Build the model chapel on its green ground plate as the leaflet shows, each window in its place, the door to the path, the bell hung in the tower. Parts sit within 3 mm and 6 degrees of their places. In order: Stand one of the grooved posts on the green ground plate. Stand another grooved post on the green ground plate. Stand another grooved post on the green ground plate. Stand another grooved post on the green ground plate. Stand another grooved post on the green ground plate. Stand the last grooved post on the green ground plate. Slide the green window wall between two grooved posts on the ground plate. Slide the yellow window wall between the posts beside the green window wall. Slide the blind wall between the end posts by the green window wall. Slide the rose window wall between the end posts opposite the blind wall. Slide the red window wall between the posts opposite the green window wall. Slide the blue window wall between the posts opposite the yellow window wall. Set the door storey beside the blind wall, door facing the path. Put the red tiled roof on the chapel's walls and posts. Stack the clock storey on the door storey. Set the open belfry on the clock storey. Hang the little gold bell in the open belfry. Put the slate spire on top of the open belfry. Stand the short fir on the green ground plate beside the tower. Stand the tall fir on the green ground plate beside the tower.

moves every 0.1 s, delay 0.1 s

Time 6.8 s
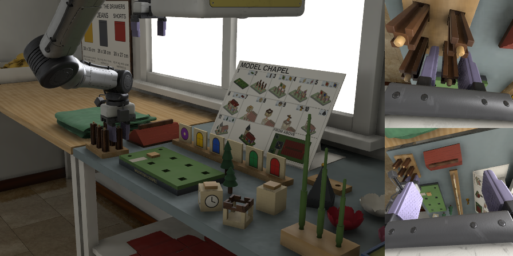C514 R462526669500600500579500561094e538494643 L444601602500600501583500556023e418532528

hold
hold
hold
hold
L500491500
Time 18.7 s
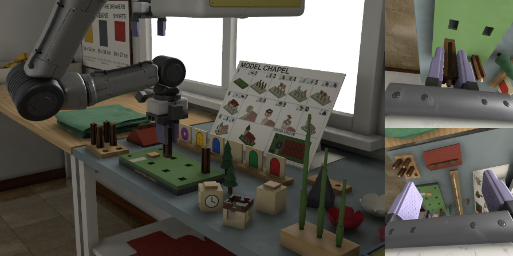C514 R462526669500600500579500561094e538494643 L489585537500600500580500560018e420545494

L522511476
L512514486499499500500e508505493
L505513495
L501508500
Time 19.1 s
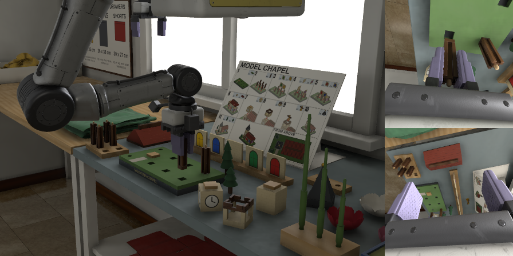C514 R463526669500600500579500561094e538494643 L496590531500600499580501561018e424548491

hold
hold
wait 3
L499503500
L499507500
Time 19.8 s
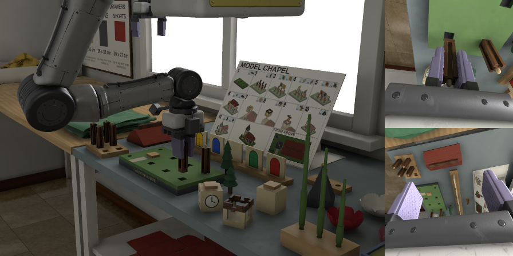C514 R462526669500600500579500561094e538494643 L496591531500600499580500560018e425548491

L499509500
L500509500
L500507500
L500506500
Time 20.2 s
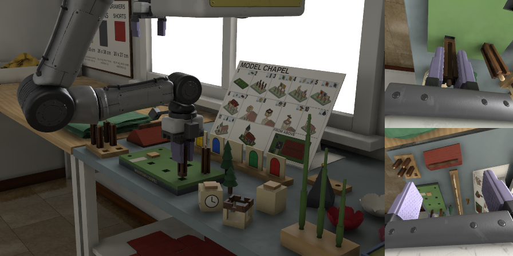C514 R462526669500600500579500561094e538494643 L495594531500600499580501560018e425548490

L500506500
L500506499
L500506500
L500506500
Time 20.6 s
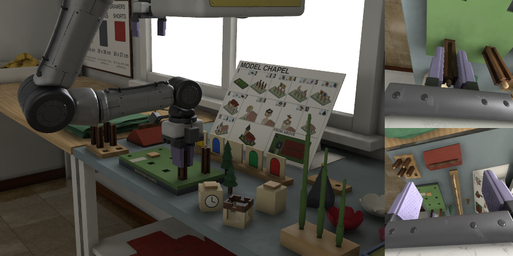C514 R462526669500600500579500561094e538494643 L495597531500600499580500560018e425549489

hold
hold
L500501500500501500510
hold
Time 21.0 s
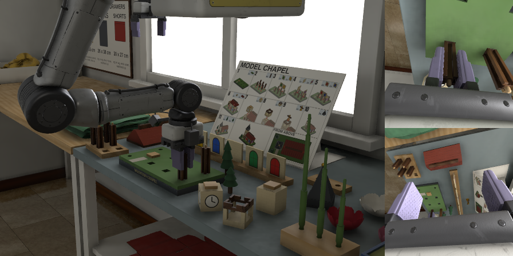C514 R462526669500600500579500561094e538494643 L495598531500600499580500560018e425549489

hold
hold
hold
hold
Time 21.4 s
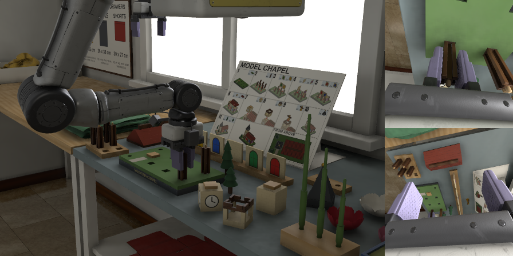C514 R462526669500600500579500561094e538494643 L495599531500600499580500560028e425549489

hold
hold
L500489500500500500503
L499477500e496498505
L498465502e495497508
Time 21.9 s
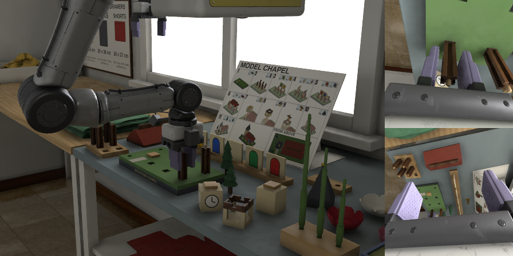C514 R463526669500600500579500561094e538494643 L496595531500600499580500560031e425548490

L496460506e495496511
L487469519e491493516
L476485534e485490519
L470496543e483487520
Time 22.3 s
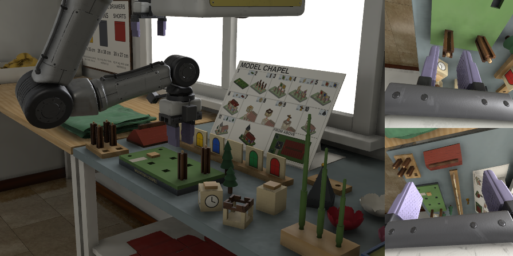C514 R463526669500600500579500561094e538494643 L491582536500600499580500560031e421545496

L469499544e484486519
L469500544e485486518
L469501543e487487518
L469501544501500500500e489487519
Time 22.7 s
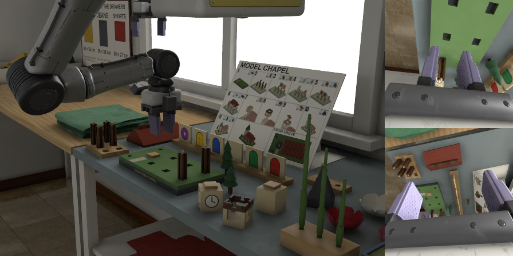C514 R462526669500600500579500561094e538494643 L480581552500600499580501560031e416541502

L469500544e490487519
L469500544e493487520
L469501544e495487520
L469501543e496487521
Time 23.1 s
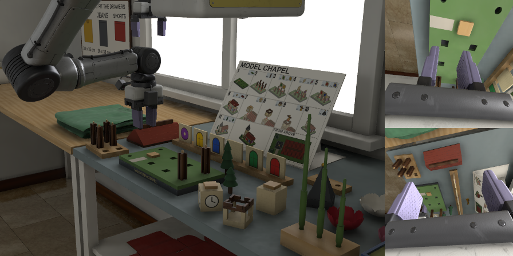C514 R462526669500600500579500561094e538494643 L465582574500600500580500560031e411534513

L469500543
L469500544
L469501543
L470500543
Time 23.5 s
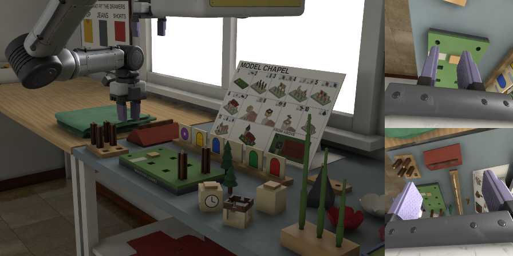C514 R462526669500600500579500561094e538494643 L451582592500600500580500560031e411529523

L470501542
L475506535
L482512525
L491514513
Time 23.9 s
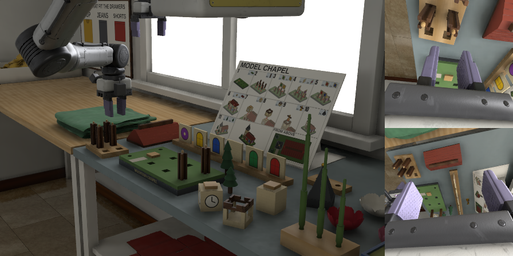C514 R462526669500600500579500561094e538494643 L439584609500600500580500560031e415525533

L497513504
L500509500
hold
hold
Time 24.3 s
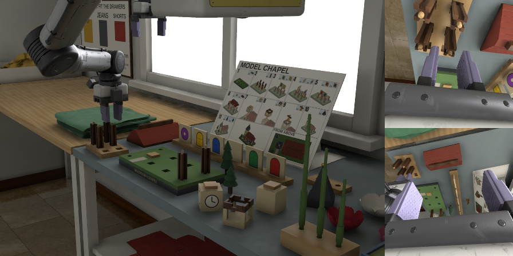C514 R462526669500600500579500561094e538494643 L438588611500600500580500560031e416526534

hold
L500509500500501500500e500499502
L500517501500503500500e505502503
L500523501e509505502
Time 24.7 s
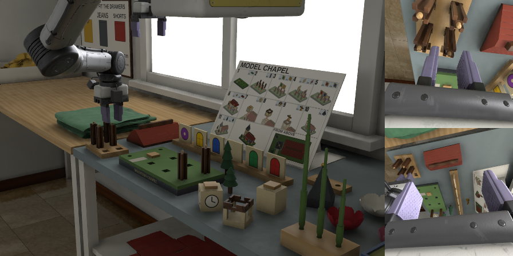C514 R462526669500600500579500561094e538494643 L438591611500600500581500559031e417526535

L501526500
L500522499
L500515499
L500507500
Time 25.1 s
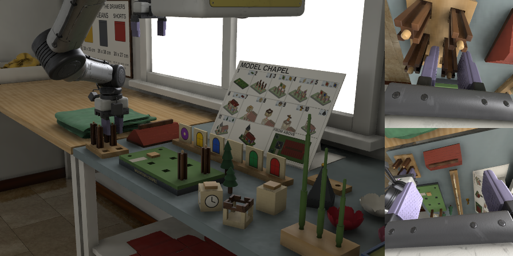C514 R462526669500600500579500561094e538494643 L438600611500600500582500558031e422529535

hold
hold
hold
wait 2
L500500500500500500469
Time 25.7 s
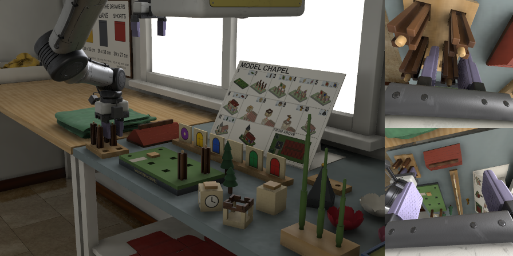C514 R462526669500600500579500561094e538494643 L438601611500600500582500558031e422529536

hold
hold
hold
hold
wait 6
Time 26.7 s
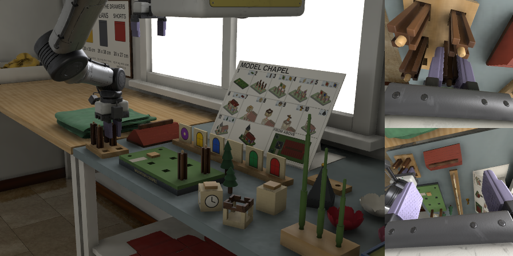C514 R462526669500600500579500561094e538494643 L438601611500600500582500558018e422529536

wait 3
L500491500
L500480500
L502467497
L509460492
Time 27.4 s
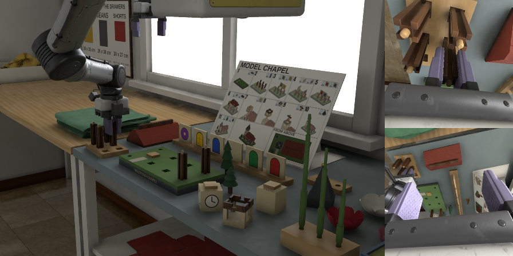C514 R462526669500600500579500561094e538494643 L438596611500600500582500558018e418527534

L522469481e485497487
L534483470e491505483
L541495463e498512481
L543500462499499500500e503515482
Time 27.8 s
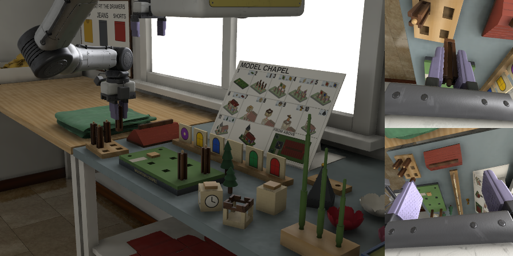C514 R462526669500600500579500561094e538494643 L448584602500600501582500558018e414528527

L543502462e506516483
L543501463500499499500e508516484
L543501462e510516485
L542501463499499500500e513516487
